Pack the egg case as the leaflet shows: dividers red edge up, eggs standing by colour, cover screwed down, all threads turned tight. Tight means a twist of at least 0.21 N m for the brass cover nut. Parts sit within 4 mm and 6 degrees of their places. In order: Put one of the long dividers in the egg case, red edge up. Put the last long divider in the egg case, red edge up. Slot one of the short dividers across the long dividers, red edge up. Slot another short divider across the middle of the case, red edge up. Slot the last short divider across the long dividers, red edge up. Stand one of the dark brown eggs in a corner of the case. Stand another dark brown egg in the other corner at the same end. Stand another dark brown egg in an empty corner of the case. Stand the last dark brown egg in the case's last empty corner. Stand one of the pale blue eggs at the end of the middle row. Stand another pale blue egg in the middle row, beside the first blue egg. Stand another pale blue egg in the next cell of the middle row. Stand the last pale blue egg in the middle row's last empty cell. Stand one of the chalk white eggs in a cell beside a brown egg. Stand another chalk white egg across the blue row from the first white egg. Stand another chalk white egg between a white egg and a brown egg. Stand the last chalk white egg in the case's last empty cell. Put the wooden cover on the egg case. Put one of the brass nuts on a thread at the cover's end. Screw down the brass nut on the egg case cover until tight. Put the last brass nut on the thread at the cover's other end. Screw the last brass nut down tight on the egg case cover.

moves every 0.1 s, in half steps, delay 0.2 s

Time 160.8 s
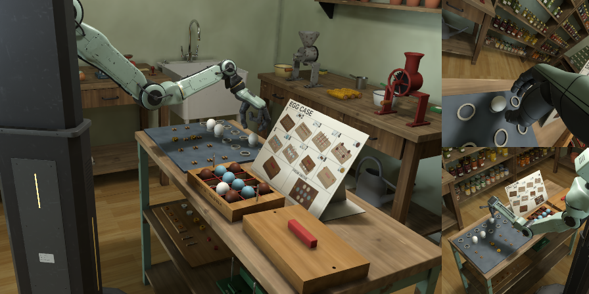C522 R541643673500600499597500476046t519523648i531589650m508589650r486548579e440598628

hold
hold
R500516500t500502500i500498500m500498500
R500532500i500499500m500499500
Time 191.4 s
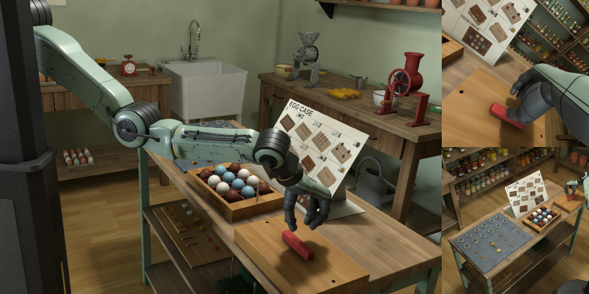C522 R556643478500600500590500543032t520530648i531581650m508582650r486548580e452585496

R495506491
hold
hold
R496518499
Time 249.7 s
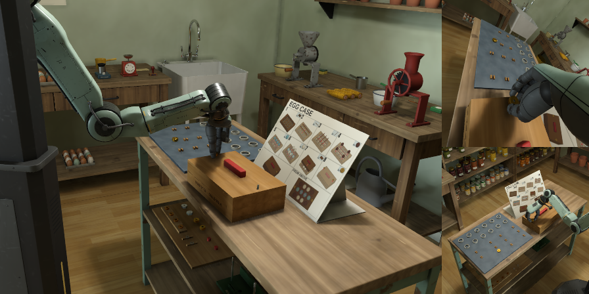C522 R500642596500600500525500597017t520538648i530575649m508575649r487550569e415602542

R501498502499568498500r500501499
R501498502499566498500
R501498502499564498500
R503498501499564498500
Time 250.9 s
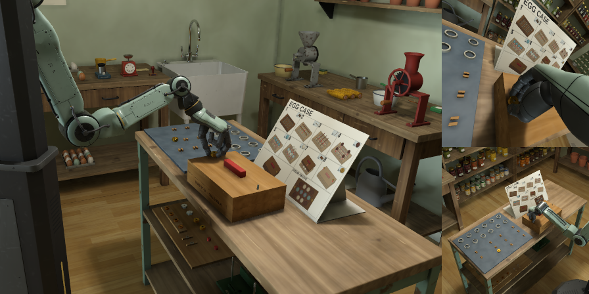C522 R500642596500600501598500481017t519539648i530575649m508575649r487551567e402605550

R502498499498568501500
R501498497498568501500
R501498497500564500500t502523492i499489497m500490496
R501498497498544501500t500507498i500497499m500497499
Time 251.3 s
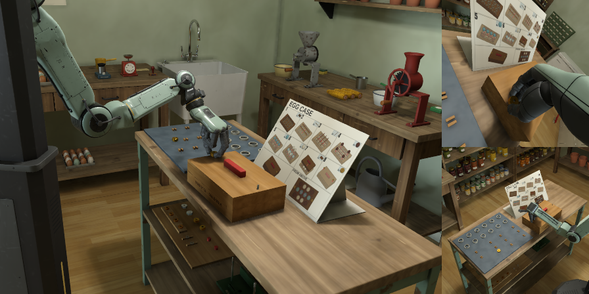C522 R500642597500600500575500434017t519538648i530575649m508575649r487551567e410600560

R501498497499522503500t500499500i500501500m500501500
hold
Rt501500500i499501500m500501500
R499500498500500500500i500502500m500501500
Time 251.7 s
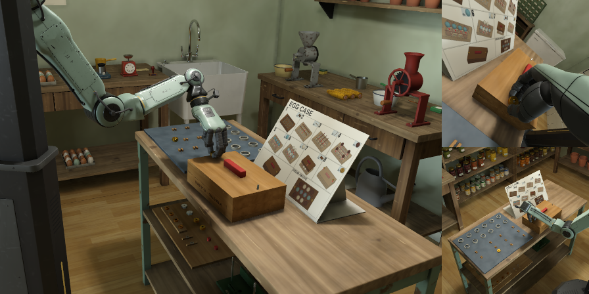C522 R500642596500600500554500416022t519535648i531576649m508576649r487551567e415596565

Rt500499499i500504500m500503500
Rt500496499i500506500m500504500r500498504
R500500500500484500500t500495500m500504501r500497507
R500500500500456500500i500502501m500503501r500498509
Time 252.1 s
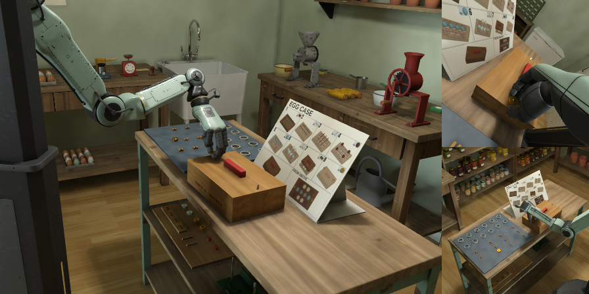C522 R500642596500600500554500416027t519533648i531580649m508579649r487551568e415596564

R499500498500436500500t500498501r500499507
R497498499500430500500m500501500r500500505
R498500501502430499500r500500503
R500500500502430499500r500500502
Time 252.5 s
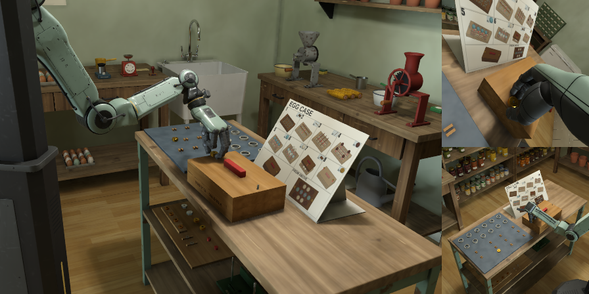C522 R500642596499600499584500445033t519529648i531582650m508582650r487548577e407602556

R500500500502430499500
R500500500502432499500r500500501
R500500500501432497500
R500500500501434497500
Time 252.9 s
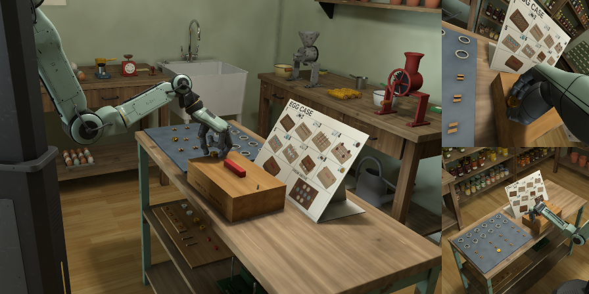C522 R500642596499600499600501502033t519530648i531582650m508582650r487548580e401606547

R500498500502436499500
R500500500503438501500
R502500499503438501500
R500500500502436499500
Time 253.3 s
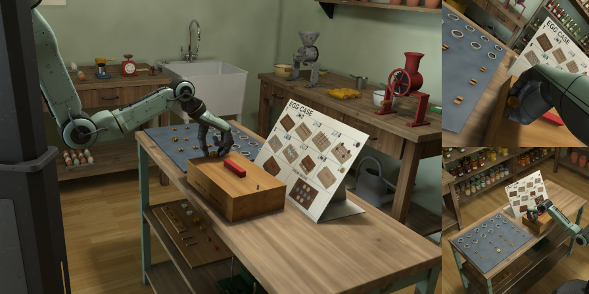C522 R500642596500600499590500544033t519530648i531582650m508582650r487548580e400607543

R499498498500434500500
R499498498501432502500
R502500499503432501500
R503500501503430501500
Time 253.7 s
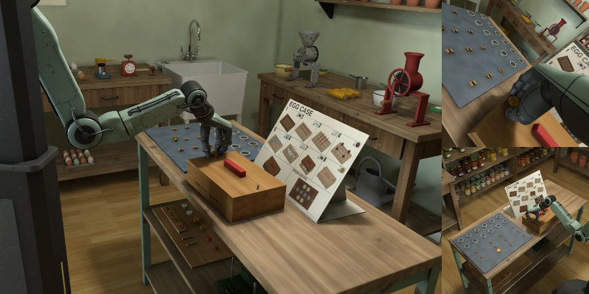C522 R500642596500600499557501582033t519530648i531582650m508582650r487548580e407605541

R503498501501430502500
R500498500501430502500
R500500500501430502500
R500498500500432500500
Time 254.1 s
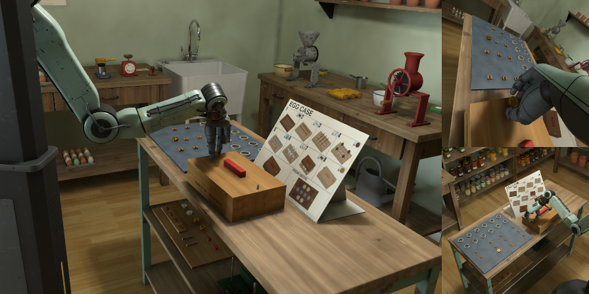C522 R500642596501600500501500600033t519530648i531582650m508582650r487548580e421599543

R500498500498432501500t500501500i500497500m500499500
R500498500499430503500t500505500i500494500m500495500
R501498502501436502500t500508500i500494500m500492500
R501498502501462502500t500510500i500494500m500495500
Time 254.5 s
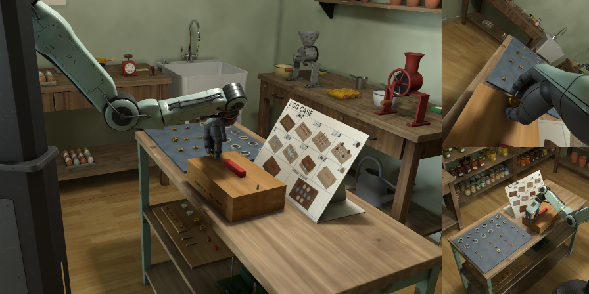C522 R500642596501600500455500590030t519531648i531579650m508580650r487548580e435589547

R498498501498488501500t500504500i500495500m500495500
R497498499498498501500t501505499i500496499m500498499
Rt502519494i498489496m500491496r500500497
Rt504532487i497484494m499485493r500500496
